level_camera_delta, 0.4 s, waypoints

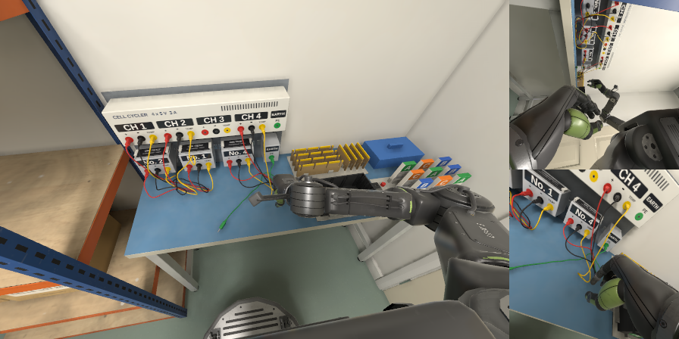R 70 516 331, -6 100 7, -9 -8 99, 7, tips 14 31 125, 15 62 125, 6 44 75, -10 40 66, -22 39 60. L -218 564 -59, 75 -66 5, -7 -15 -99, 10, tips 15 -34 125, 21 -59 126, 4 -59 126, -13 -60 122, -28 -62 109. Base. Head -9 49. Camera 611, 0 75 66, 100 0 0

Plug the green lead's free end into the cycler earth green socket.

R407511464455443525501t500500500i500501500m500501501r500500500l501500500 L500500501500500500499t500500500i500499500m500499500r500500500l500500500 B500500500
